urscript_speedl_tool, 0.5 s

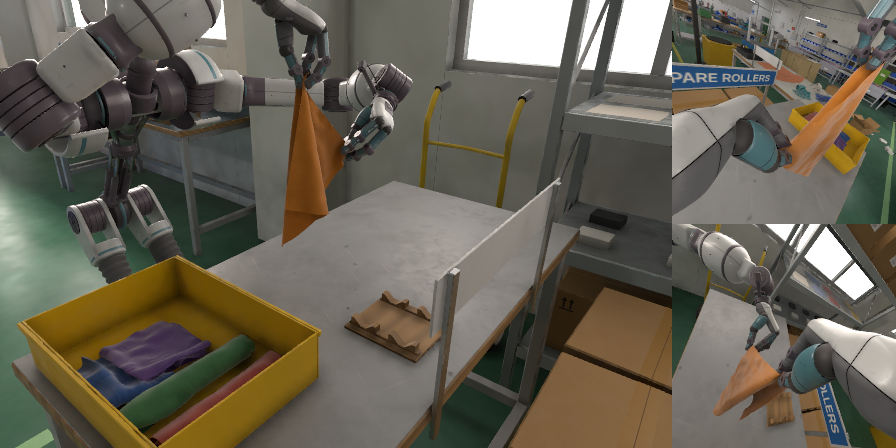R -67 149 1030, 4 100 -9, 91 0 41, 0, tips 17 51 153, 29 61 154, 7 64 154. L 30 330 1139, -70 64 -32, -41 0 91, 0, tips 21 -47 154, 30 -64 155, 6 -61 153. Base. Camera 1465, 0 42 91, 100 -1 0

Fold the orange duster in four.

speedl(in_tool([0.013, -0.024, 0.039, 0.03, 0.08, 0.40]), a=5) # right
rq_move(255) # right
set_thumb([0.000, 0.000, 0.000]) # right
set_index([0.000, 0.000, 0.000]) # right
set_middle([0.000, 0.000, 0.000]) # right
speedl(in_tool([-0.005, 0.042, -0.031, 0.11, -0.30, -0.12]), a=5) # left
rq_move(255) # left
set_thumb([0.000, 0.000, 0.000]) # left
set_index([0.000, 0.000, 0.000]) # left
set_middle([0.000, 0.000, 0.000]) # left
set_base([0.000, 0.000, 0.000])
